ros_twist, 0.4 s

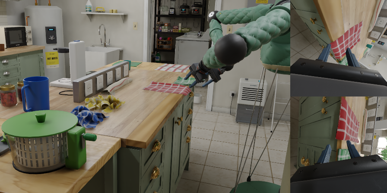R 516 -100 955, 71 44 -55, 47 29 83, 50. L 562 164 1005, 59 -37 -72, 61 -39 69, 49. Base. Camera 272 1827 1400, 31 -91 -28, -94 -33 2

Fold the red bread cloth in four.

right_twist: {linear: {x: 0.014, y: 0.004, z: -0.042}, angular: {x: 0.21, y: -0.34, z: -0.01}}
right_gripper: {position: 0.053}
left_twist: {linear: {x: -0.039, y: -0.035, z: -0.082}, angular: {x: -0.34, y: -0.53, z: 0.01}}
left_gripper: {position: 0.052}
cmd_vel: {linear: {x: 0.000, y: 0.000}, angular: {z: 0.000}}
